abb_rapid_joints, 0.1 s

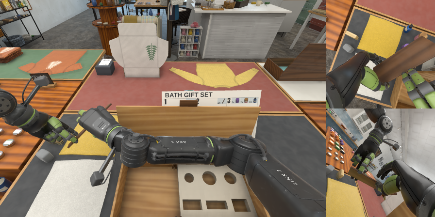R joints 61 4 -83 105 -11 -48 54, 434 242 262, 60 48 -64, 24 66 71, 14, tips 16 34 123, 23 63 125, 6 64 124, -10 40 65, -21 39 58. L joints 92 81 -94 112 96 -69 83, 413 307 212, -19 -69 -70, -61 -47 63, 64, tips 15 -7 125, 24 -87 126, 7 -87 125, -10 -43 56, -22 -42 51. Torso joints 465. Base. Head 0 43. Camera 106 3 640, 73 0 -68, 0 -100 0
T_ROB_R: MoveAbsJ [60.8,3.8,-83.4,105.1,-10.6,-47.8,54.3], vmax, fine, tool0;
T_ROB_R: g_MoveTo 14.1;
T_ROB_R: Set_thumb [15.7,34.4,122.7];
T_ROB_R: Set_index [23.1,62.7,124.7];
T_ROB_R: Set_middle [6.0,64.3,124.3];
T_ROB_R: Set_ring [-9.7,40.4,65.0];
T_ROB_R: Set_little [-21.0,39.4,58.3];
T_ROB_L: MoveAbsJ [91.8,80.8,-94.2,111.5,96.4,-68.9,82.7], vmax, fine, tool0;
T_ROB_L: g_MoveTo 64.3;
T_ROB_L: Set_thumb [15.4,-7.3,124.8];
T_ROB_L: Set_index [23.5,-86.7,125.6];
T_ROB_L: Set_middle [6.7,-86.5,125.4];
T_ROB_L: Set_ring [-10.1,-43.4,55.7];
T_ROB_L: Set_little [-21.8,-41.8,50.7];
Set_torso [465.4];
Set_base [0.0,0.0,0.0];
Set_head [0.0,42.9];

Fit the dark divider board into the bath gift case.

T_ROB_R: MoveAbsJ [59.7,2.8,-83.3,101.3,-12.2,-44.9,54.8], vmax, fine, tool0;
T_ROB_R: g_MoveTo 15.4;
T_ROB_R: Set_thumb [14.7,28.4,124.7];
T_ROB_R: Set_index [24.1,65.7,125.7];
T_ROB_R: Set_middle [6.0,65.3,125.3];
T_ROB_R: Set_ring [-9.7,40.4,66.0];
T_ROB_R: Set_little [-21.0,39.4,59.3];
T_ROB_L: MoveAbsJ [91.8,80.9,-94.2,111.6,96.4,-68.9,82.7], vmax, fine, tool0;
T_ROB_L: g_MoveTo 49.6;
T_ROB_L: Set_thumb [16.6,-32.6,122.3];
T_ROB_L: Set_index [22.5,-73.9,124.8];
T_ROB_L: Set_middle [6.4,-73.2,123.4];
T_ROB_L: Set_ring [-10.2,-43.7,55.5];
T_ROB_L: Set_little [-21.1,-41.0,51.3];
Set_base [0.1,0.1,0.0];
